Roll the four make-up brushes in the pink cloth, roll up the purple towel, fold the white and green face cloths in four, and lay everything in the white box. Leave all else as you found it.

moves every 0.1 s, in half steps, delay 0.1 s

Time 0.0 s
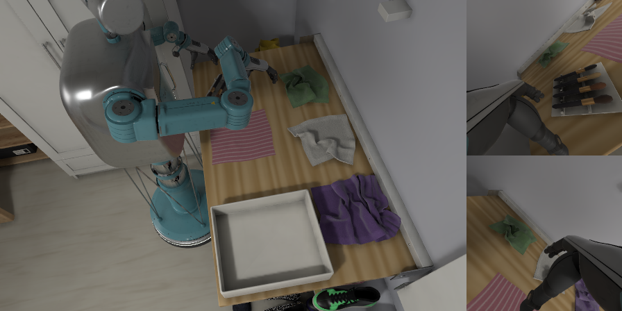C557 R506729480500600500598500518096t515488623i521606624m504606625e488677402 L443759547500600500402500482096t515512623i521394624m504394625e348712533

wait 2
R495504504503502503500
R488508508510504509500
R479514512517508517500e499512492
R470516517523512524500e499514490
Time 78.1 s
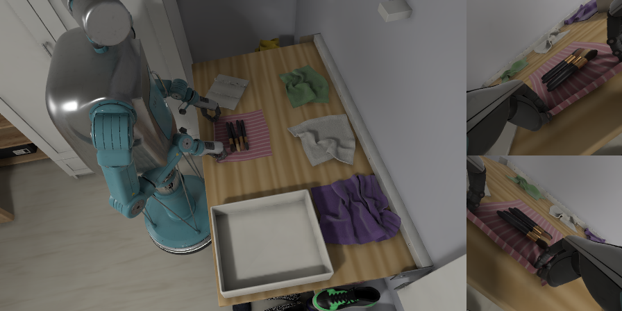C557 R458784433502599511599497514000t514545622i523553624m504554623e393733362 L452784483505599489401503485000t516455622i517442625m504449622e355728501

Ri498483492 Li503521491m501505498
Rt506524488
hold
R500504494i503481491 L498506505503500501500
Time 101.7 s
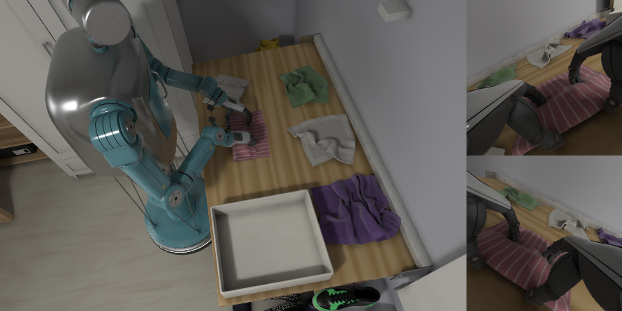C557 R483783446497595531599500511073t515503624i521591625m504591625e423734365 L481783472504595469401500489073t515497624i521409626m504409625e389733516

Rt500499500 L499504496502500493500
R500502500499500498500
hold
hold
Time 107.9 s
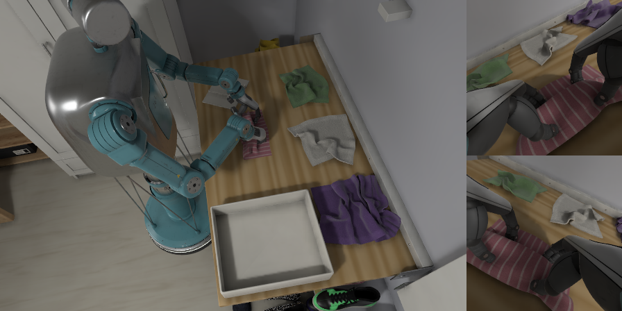C557 R495780449469591527595529511036t515521624i521573626m504572625e441728374 L492781473479592466404474489037t516480624i521427625m505428626e411729514

R507502502501500496500 L507502502
R505502502501500496500 L506502500501500497500t499498500
R505502502501500496500t501502500 L507502502501500496500
R505502502501500496500i499499500m500501501 L507502502t499497500
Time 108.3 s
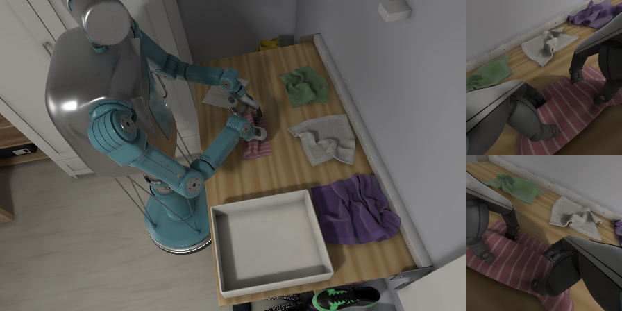C557 R496781449472592528596526511036t515521624i521573626m504572625e441728374 L493781473480592467404475489038t515481624i521427625m505428626e411729514

R505502502 L507502502t499496500
R505502502501500497500 L506502500501500497500
R508502504501500496500 L507502502501500496500t499495500
R507502502501500496500i500498500 L507502502
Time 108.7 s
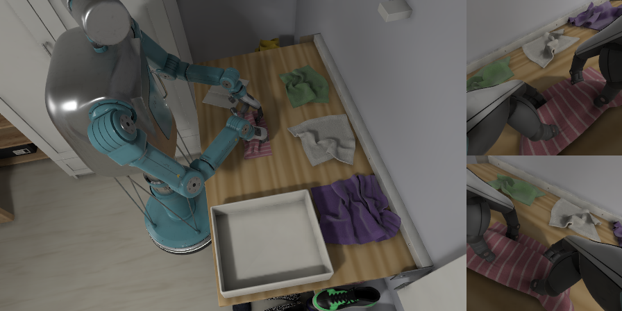C557 R497781449474592528596524512037t515521624i521573626m504573626e441728375 L495780474482593467403477489038t515481625i521427625m505428626e412729514

R507502502501500496500i500498499 L507502502501500496500
R507502502 L506504500t500496499
R505502502501500497500 L506504500t500496499
R506500504501500496500t501501500i501498500 L507502502501500497500
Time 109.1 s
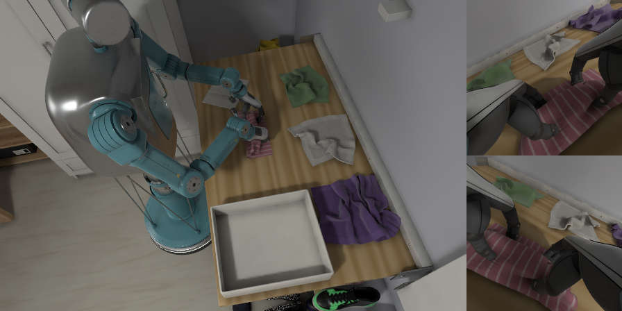C557 R498781450476593528597521512036t515522624i521572625m504573626e441728375 L496780474484593467403479489037t515479625i521427625m505428626e412729514

R507502502 L507502502501500496500
R507504502501500497500i501500500 L506502500
R507502502501500497500i500501500 L504502501499500496500
R505502502501500496500 L506502500
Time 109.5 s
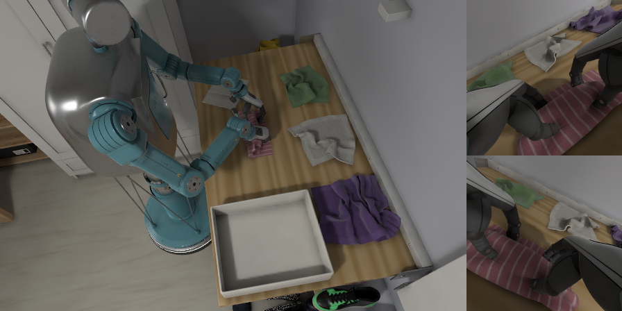C557 R500782450478593529597519512035t516522624i522571625m504572626e441728375 L497780474485593467402481489034t515476624i521427625m505428626e412729514

R505502502t500499500 L505500502501498497500t499500500
Lt500501500
Rt499499500 Lt500502500
Lt500503500
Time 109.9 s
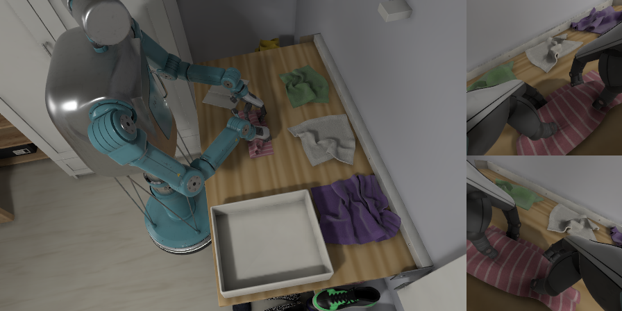C557 R501782451480594529598517512036t516521624i521572625m504572625e441728375 L498780475487594468402482488034t515477624i521427625m505428626e412729514

Rm501501500
hold
hold
hold
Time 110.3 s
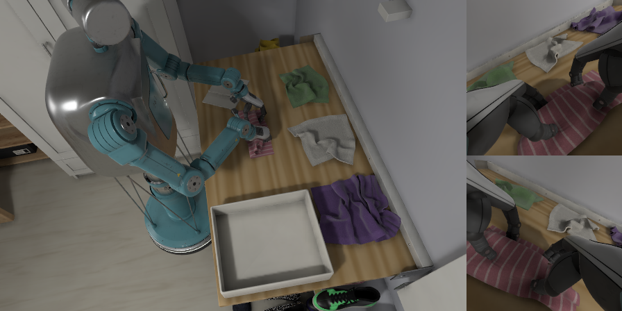C557 R501782451480594529598517512036t515521624i521572625m505572625e441728375 L498780475487594468402482488036t515479624i521427625m505428626e412729514

R502498499500502506500 L502498499498500507500
R504494499499502515500 L503496501497500514500
R504490499497500522500m499501500 L505496502497500520500
R504488499497500522500m499500500 L505496502497502520500
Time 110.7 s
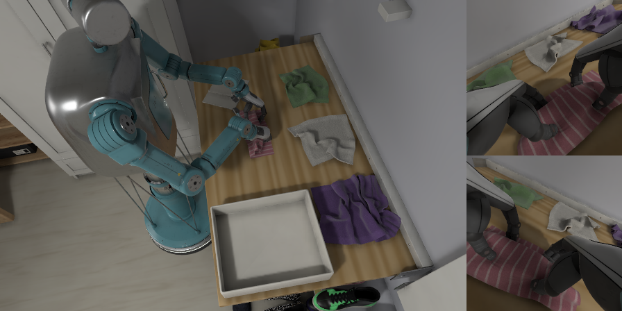C557 R501781450472592528596526511036t515521624i521572625m505573625e444727377 L498779475479592466404474488036t515479624i521427625m505428626e416727513

R503488497498500518500 L503496501498502518500
R503490497499500515500 L501494502499500515500
R501492497496500512500 L499494503500500513500
R499490496494498508500 L497496503501502510500
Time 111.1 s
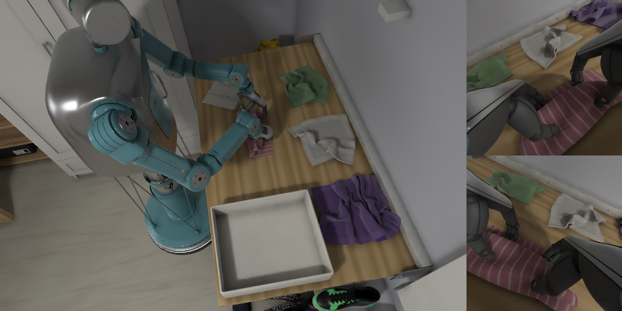C557 R501779450461588527592537510037t515521624i521572625m504573625e448725379 L498778475469588465408463489036t515479624i521427625m505428626e421725513

R496492495494496506500 L495498504505504507500
R494492494495498504500m501499500 L492496503506504504500
R492494494495498504500 L491496503506502504500
R492496494494498502500 L489496504
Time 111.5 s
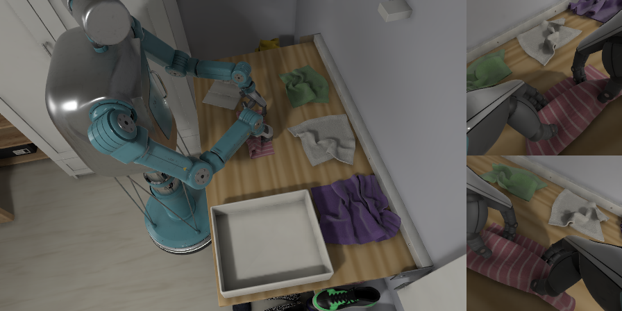C557 R500777449458588523591540510037t515521624i521572625m504573625e449724379 L497778476465588468409460490036t515479624i521427625m505428626e423725513

R492496496494498502500 L488498502503502503500
R490498497 L489500500503502503500
R490500497m499500500 L489500498
R488500496 L489500498
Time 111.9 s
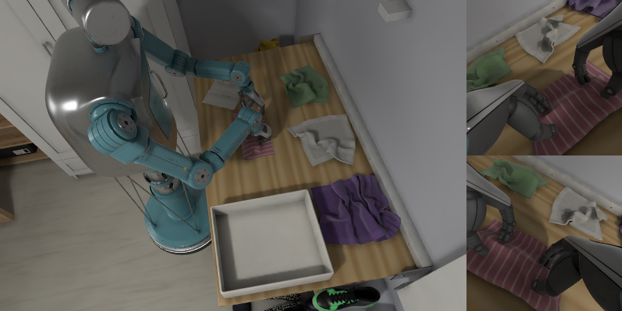C557 R498776448457588520590542510036t515521624i521572625m505572625e449724379 L495777476462588471410458490036t515479624i521427625m505428626e422725513

R489500498 L487500498
R489500498 L489500498
R489502498 L489502498
R487502498 L489500498
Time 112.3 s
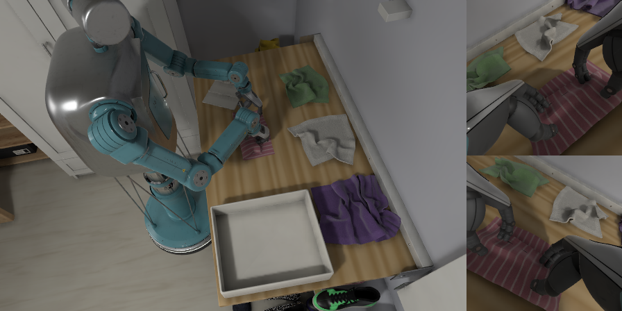C557 R495776447457588520590542510036t515521624i521572625m504572625e447725378 L492777476462588471410458490036t515479624i521427625m505428626e420726514

R487502498 L487502498
R489500498 L487502498m499499500
R489502498 L489502498
R489502498 L489502498
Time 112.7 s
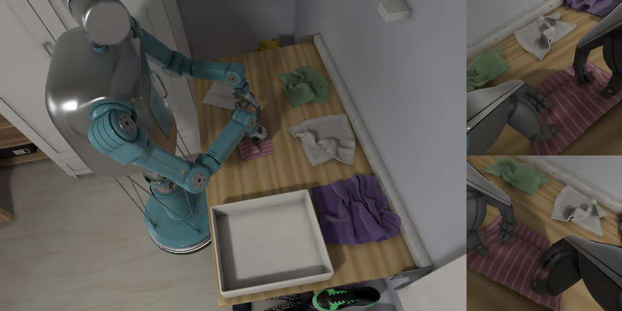C557 R493777447457588520590542510036t515521624i521572625m504572625e445726377 L490777475462588471410458490036t515479624i521427625m504429625e418727514

R489502498 L489502498m500498500
R489500498 L487502498
R489502498 L487502498m500497500
R489502500 L489502498m500497501
